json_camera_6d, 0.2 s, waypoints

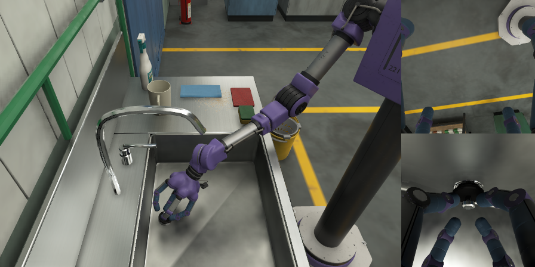R -132 294 1085, -57 79 23, -5 25 -97, 42, tips 0 -31 179, 31 0 179, 0 31 179, -31 0 179. L 604 203 498, -1 73 68, -58 -56 60, 195, tips 0 110 179, 110 0 179, 0 -110 179, -110 0 179. Camera 1674, 1 -73 -68
{"right": {"position": [-0.132, 0.294, 1.085], "rotation": [0.823, 0.559, 0.098, -0.053, 0.248, -0.967], "gripper": 0.042, "thumb": [0.000, -0.031, 0.179], "index": [0.031, 0.000, 0.179], "middle": [0.000, 0.031, 0.179], "ring": [-0.031, 0.000, 0.179]}, "left": {"position": [0.604, 0.203, 0.498], "rotation": [-0.818, 0.385, -0.428, -0.576, -0.559, 0.597], "gripper": 0.195, "thumb": [0.000, 0.110, 0.179], "index": [0.110, 0.000, 0.179], "middle": [0.000, -0.110, 0.179], "ring": [-0.110, 0.000, 0.179]}}

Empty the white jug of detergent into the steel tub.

{"right": {"position": [-0.132, 0.294, 1.084], "rotation": [0.823, 0.559, 0.098, -0.053, 0.248, -0.967], "gripper": 0.043, "thumb": [0.000, -0.031, 0.178], "index": [0.031, 0.000, 0.179], "middle": [0.000, 0.031, 0.179], "ring": [-0.031, 0.000, 0.179]}, "left": {"position": [0.604, 0.203, 0.498], "rotation": [-0.818, 0.385, -0.428, -0.576, -0.559, 0.597], "gripper": 0.195, "thumb": [0.000, 0.110, 0.179], "index": [0.110, 0.000, 0.179], "middle": [0.000, -0.110, 0.179], "ring": [-0.110, 0.000, 0.179]}}
